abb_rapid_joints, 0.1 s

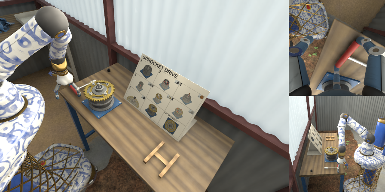R joints -112 -54 -128 137 -87 39 93, 341 -106 16, 0 1 -100, 78 -62 0, 119, tips 0 -74 147, 56 31 148, -56 31 148. Torso joints 576. Base. Camera -305 -621 756, 69 6 -72, 15 -99 7
MoveAbsJ [-111.6,-53.9,-128.3,137.3,-86.9,39.2,92.8], vmax, fine, tool0;
g_MoveTo 118.6;
Set_thumb [0.0,-73.6,146.6];
Set_index [56.2,31.0,148.0];
Set_middle [-56.1,31.0,148.0];
Set_torso [576.1];
Set_base [0.0,0.0,0.0];

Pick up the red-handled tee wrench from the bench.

g_MoveTo 102.9;
Set_thumb [0.0,-73.7,146.5];
Set_index [48.2,29.0,149.0];
Set_middle [-48.1,29.0,149.0];
